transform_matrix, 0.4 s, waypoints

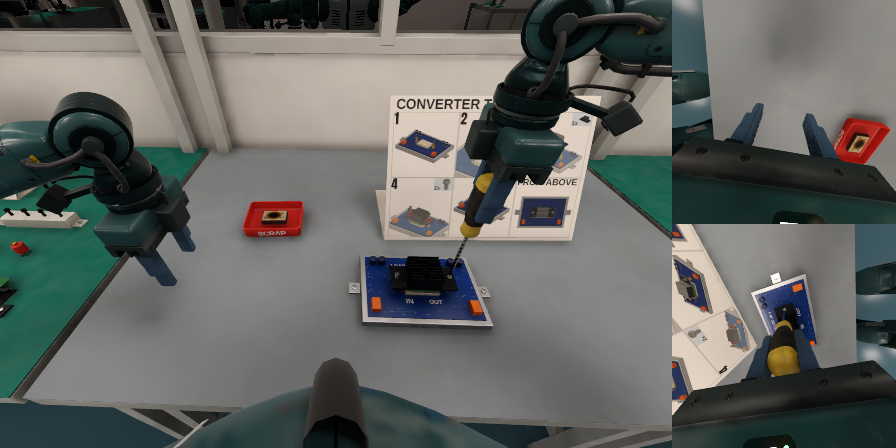R 408 -203 1009, -1 0 -100, -99 11 1, 29. L 381 245 921, 0 0 -100, 100 -4 0, 56. Base. Head 0 43. Camera 113 0 1249, 73 0 -68, 0 -100 0
right matrix: -0.109 -0.994 -0.010 0.408 -0.994 0.110 -0.002 -0.203 0.003 0.010 -1.000 1.009; gripper: 0.029
left matrix: 0.042 0.999 0.001 0.381 0.999 -0.042 -0.003 0.245 -0.003 0.001 -1.000 0.921; gripper: 0.056
base: 0.000 0.000 0.000
head: 0.000 0.750

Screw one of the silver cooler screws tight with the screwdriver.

right matrix: 0.670 -0.743 -0.007 0.407 -0.743 -0.670 0.002 -0.203 -0.006 0.004 -1.000 1.013; gripper: 0.000
left matrix: 0.032 0.999 -0.001 0.381 0.999 -0.032 -0.001 0.245 -0.001 -0.001 -1.000 0.921
